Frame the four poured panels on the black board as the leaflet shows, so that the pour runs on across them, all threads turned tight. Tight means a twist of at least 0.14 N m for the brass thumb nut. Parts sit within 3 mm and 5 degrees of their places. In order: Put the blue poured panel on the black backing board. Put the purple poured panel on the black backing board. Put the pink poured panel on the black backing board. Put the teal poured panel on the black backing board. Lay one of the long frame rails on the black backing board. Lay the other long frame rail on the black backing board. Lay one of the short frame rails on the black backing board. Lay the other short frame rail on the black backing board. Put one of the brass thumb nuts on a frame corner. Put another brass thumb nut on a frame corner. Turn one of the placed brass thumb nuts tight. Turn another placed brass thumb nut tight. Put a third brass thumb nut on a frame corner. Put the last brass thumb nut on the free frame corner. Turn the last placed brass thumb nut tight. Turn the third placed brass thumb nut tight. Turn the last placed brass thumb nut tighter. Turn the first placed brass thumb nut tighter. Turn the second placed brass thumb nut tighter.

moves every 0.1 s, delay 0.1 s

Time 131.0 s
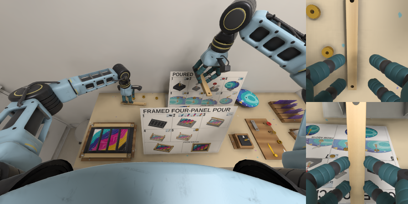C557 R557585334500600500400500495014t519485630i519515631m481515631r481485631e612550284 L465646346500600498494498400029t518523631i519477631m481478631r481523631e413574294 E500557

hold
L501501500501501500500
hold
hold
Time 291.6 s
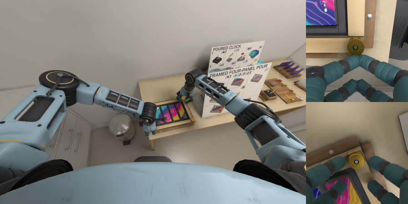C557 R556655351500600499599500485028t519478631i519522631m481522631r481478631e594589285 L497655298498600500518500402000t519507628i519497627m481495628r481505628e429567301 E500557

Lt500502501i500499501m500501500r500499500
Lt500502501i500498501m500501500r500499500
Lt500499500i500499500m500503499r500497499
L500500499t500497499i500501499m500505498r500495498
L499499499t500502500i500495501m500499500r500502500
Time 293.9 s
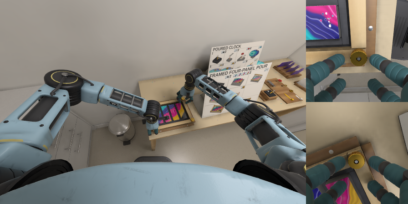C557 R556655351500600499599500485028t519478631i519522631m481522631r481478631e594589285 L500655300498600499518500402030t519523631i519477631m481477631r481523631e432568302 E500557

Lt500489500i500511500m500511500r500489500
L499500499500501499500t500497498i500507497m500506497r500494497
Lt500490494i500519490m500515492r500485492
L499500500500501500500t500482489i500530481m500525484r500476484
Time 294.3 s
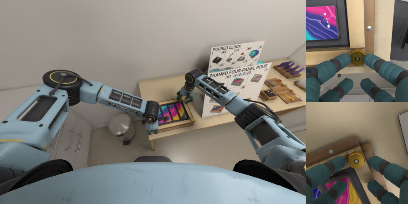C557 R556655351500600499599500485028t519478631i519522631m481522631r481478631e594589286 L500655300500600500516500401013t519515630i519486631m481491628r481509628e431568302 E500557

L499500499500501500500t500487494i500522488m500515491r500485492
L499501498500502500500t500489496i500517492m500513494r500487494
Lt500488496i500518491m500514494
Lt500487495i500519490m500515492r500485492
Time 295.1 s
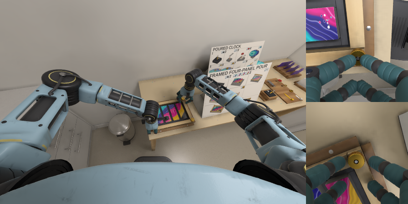C557 R556655351500600499599500485028t519478631i519522631m481522631r481478631e594589286 L500655300501600500511500401004t519511629i519491629m481495627r481505627e431567302 E500557

L499501502500520501500t500484492i500525485m500520487r500480488
L499501502500520500500t500483492i500526484m500521487r500479487
L499502501500515500500
hold
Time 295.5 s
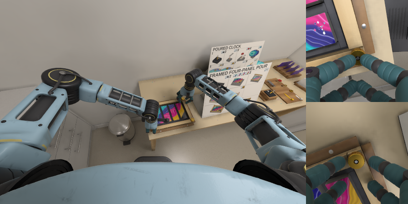C557 R556655351500600499599500485028t519478631i519522631m481522631r481478631e594589286 L500655301500600500490500400004t520511629i519491629m481495627r481505627e431566302 E500557

hold
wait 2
L499500499500500500500
hold
hold
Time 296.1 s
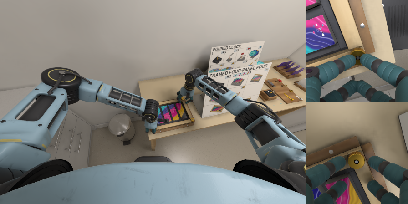C557 R556655351500600499599500485028t519478631i519522631m481522631r481478631e594589285 L500654301500600500489500401005t520511629i519491629m481495627r481505627e431566302 E500557

hold
L499500499500500500500
hold
Lm500520487r500480487
Lm500519487r500481487
R499497499t500498500i500502500m500502500r500498500
R499487499 L500501499500502500500t499491496i500517491m500509494r500491494
R500475498500499500500 L500502499501503501500t499504500i500498499m500491501r500509501
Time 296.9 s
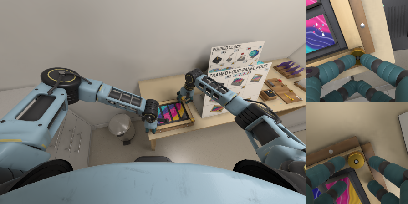C557 R556653351500600499599500485031t519476631i519524631m481524631r481476631e594589285 L500654301500600499489500401005t520511629i519491629m481494627r481506627e431566302 E500557

R501459494500495500500 Lt499512502i500486502m500479504r500521504
R504451486500488500500 Lt499514503i500484503m500479505r500521505
R510462469500473500500 Lt499515503i500483503m500486503r500514503
R517479452499458500500 L499498498t499506501i500493501
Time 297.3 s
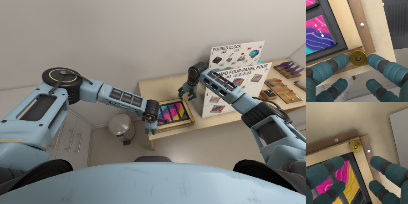C557 R557640346500600500600500499032t519476631i519524631m481524631r481476631e601585283 L500655301500600500487500401031t519524631i519477631m481475631r481525631e432566302 E500557

R520493441499448500500e543485464 L499488498500500500500t499500500i500499500m500499500r500501500
R522498437499444500500 L499479504500496500500t500498500
R522499436498443500500 L495477522500484500500r500499500
R520504438498445500500 L490482542500471500500m500501500
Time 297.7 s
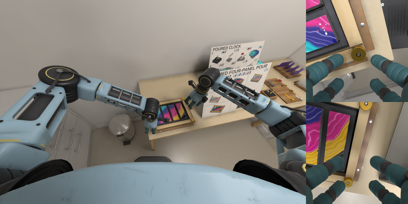C557 R565638326501600501581499559032t519476631i519524631m481524631r481476631e616579270 L500650303500600500493500400033t518525631i519476631m481474631r481526631e430563303 E500557

R515518450498455500500 L486492560500459500500
R510532464498468501500 L484500568500454499500
R506539480498483501500 L485504567500454500500m500501500r500499500
R503536491 L486506561501459500500
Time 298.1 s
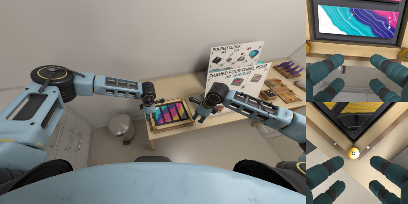C557 R570648312500600499548501588032t519476631i519524631m481524631r481476631e623576260 L494649328500600499549499413033t518524631i519476631m481475631r481525631e428564302 E500557

R500527496 L489510545501469500500
R499518498 L493514529502479500500
R499510498 L496516514502489500500
L498514505
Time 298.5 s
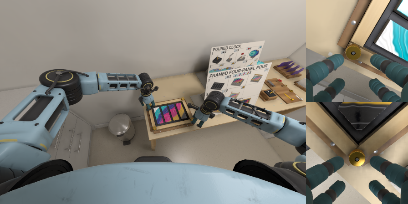C557 R570655312500600499547501588032t519476631i519524631m481524631r481476631e621578260 L492653338500600499568500427033t518524631i519476631m481475631r481524631e431568302 E500557

L499509500
L499504499
hold
hold
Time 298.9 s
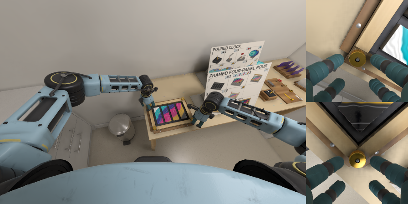C557 R570655312500600499547501588032t519476631i519524631m481524631r481476631e621579260 L492655338500600500568500427033t518524631i519476631m481475631r481524631e432569302 E500557

Rt500506500i500492500m500493500r500507500 Lt500493500i500507500m500507500r500493500
Rt500511500i500487500m500488500r500512500 L499499498500501500500t500488500i500512500m500512500r500489500
R499499499500501499500t500511500i500488500m500488500r500512500 Lt500488500i500512500m500512500r500489500
Rt500503499i500495498m500495498r500505498 Lt500497499i500504499m500504499r500496499
R499499499500501500500t500507496i500485493m500488494r500512494 L498500499500501500500t500492496i500513494m500512495r500488495
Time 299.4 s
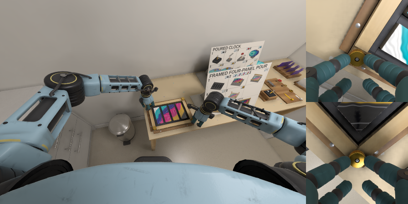C557 R570655312500600499548501588016t519485631i519517632m481513631r481487631e621579260 L492655338500600500568500426016t518516632i519484632m481486631r481514631e432569302 E500557

R499500500500501500500t500515492i500472485m500478487r500522487 Lt500487493i500520489m500517490r500483491
Rt500517492i500470483m500476486r500524486 L498500498500501500500t500492496i500512494m500509495r500492496
R498500499500501500500t500512495i500479489m500483491r500516492 L498501498500501500500t500496499i500505498m500501500r500500501
R498500499500501500500t500513494i500478488m500483491r500517491 Lt500497500i500506499r500499501
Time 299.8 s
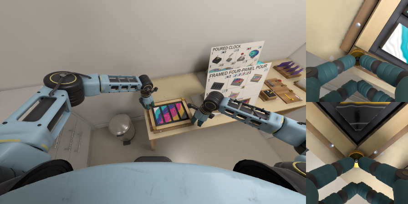C557 R570655312500600499549501587003t518489628i519509628m481505626r481495626e621579260 L492655338500600500567500426004t519510628i519490628m481494627r481507627e431569302 E500557

R499501499500502500500t500514494i500477487m500482490r500518490 L499501499500502500500t500496499i500507498m500503499r500497499
Rt500515493i500476486m500481489r500519489 Lt500495499i500509497m500505498r500495498
R498501498500503500500t500516493i500475485m500480488r500520488 L499502499499503500500t500495498i500510496m500506497r500494497
R498501497500510499500t500516492i500474484m500479487r500521487 L498502500499508500500t500494498i500511496m500507497r500493497
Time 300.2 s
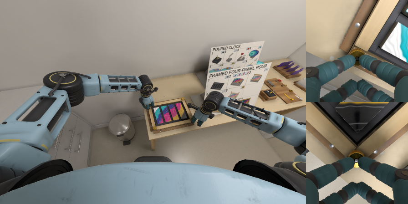C557 R570655312500600500551501586003t518490628i519509629m481505627r481495627e621579260 L492655338500600501565500424004t519510629i519490629m481494627r481507628e431569302 E500557

R497501497500518499500 L497502500499514500500t500493497i500512494m500508496r500492496
R496501496499523499500 L497502501500519500500t500492497i500514494m500509496r500491496
R496501496500526500500 L497502502500521500500t499491496i500515493m500510495r500490495
R496501496500527500500 L498502502500522501500
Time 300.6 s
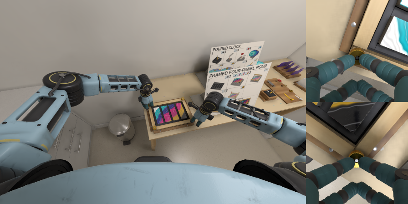C557 R569655311500600499570500572004t518490628i519510629m481505627r481495627e621579260 L491655339500600500550500414005t520510629i519490629m481494627r481506627e431568302 E500557

R496501496500526500500 L498502502500521501500t499489495i500518491m500512494r500488494
R496501497499518500500 L498502501500515501500i500519491m500513493r500487493
Lt499488494i500520490m500514492r500486492
Lt498487494i500521489m500515492r500485492
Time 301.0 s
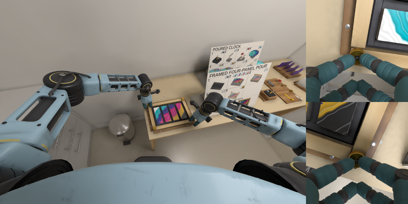C557 R568655311500600499584500554004t517490628i519510629m481505627r481495627e621580259 L491654340500600500534500406005t520511629i519490629m481495627r481506627e432568302 E500557

Lt498486493i500522488m500516491r500484491
R499501499500501500500 Lt498485493i500523487m500517490r500483490
Lt499484492i500524486m500518489r500482489
Li500525485m500519488r500481488
Lt499483491i500526484r500480487
Lt498482491i500527484m500521487r500479487
R499501499499499500500 L499503499500503500500t498482490i500528483m500521486r500479486
R500501500499490500500 L498503501500516500500
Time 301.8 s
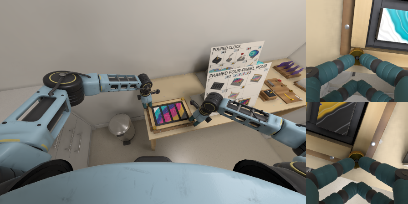C557 R568655311500600500584500554004t517489628i519510629m481505627r481495627e621580259 L491654340500600500533500406005t520511629i519490629m481495627r481505627e431568302 E500557

R501501501500481500500e500496504 L498503503500528500500
R501501501500482500500 L498502503499525500500
R500501500 L499502501499515501500
hold
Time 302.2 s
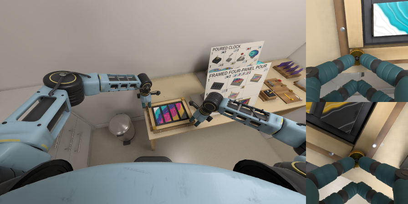C557 R569655311500600500574500568004t519490628i519510629m481505627r481495627e621579260 L490655341501600500510500400005t520510629i519489629m481495627r481505627e432568302 E500557

L499503499
hold
L499503499500501500500
hold
hold
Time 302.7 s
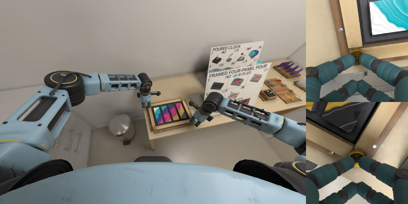C557 R569655311500600499573500568004t519490628i519510629m481505627r481495627e621579260 L491655341500600500507500400005t520510629i519489629m481495627r481505627e432568302 E500557

R497501498500510500500 L499503497500491500500
R496501497500518500500 L499503496500482500500
R496501497500518500500 L499503496500483501500
L499503497500490501500
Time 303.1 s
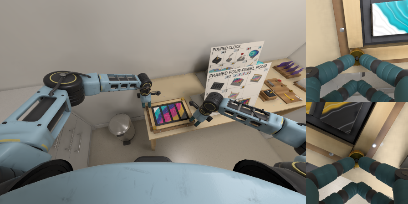C557 R568655311500600500581500559004t518490628i519510629m481505627r481495627e621579260 L491655340501600500519500402005t518511629i519489629m481495627r481505627e431568302 E500557

hold
R499501499
hold
hold
L497503500499510501500
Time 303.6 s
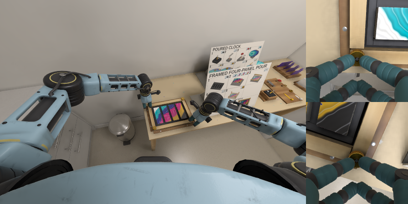C557 R568655311500600500584500554004t517490628i519510629m481505627r481495627e621579260 L491655340500600501524501403005t517510629i519489629m481495627r481505627e432568302 E500557

L497503502499520501500
L497503503499527501500
L498503503500528500500
L499503502500520500500
